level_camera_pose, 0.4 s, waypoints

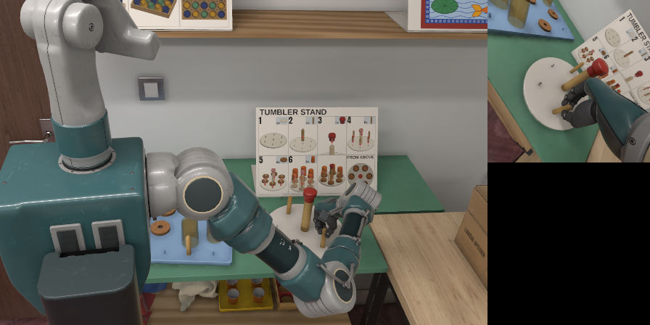R 266 892 967, 7 100 3, -50 1 87, 5, tips 15 36 124, 24 56 125, 6 56 125, -10 43 56, -22 41 51. Base. Camera 1867, 2 56 83, 100 -4 0
R566723492507600503450501587005t500500500i500500500m500500500r500500500l500500500 B500500500

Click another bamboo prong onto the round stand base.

R566724491507600502450501587000t501512496i498492497m499494497
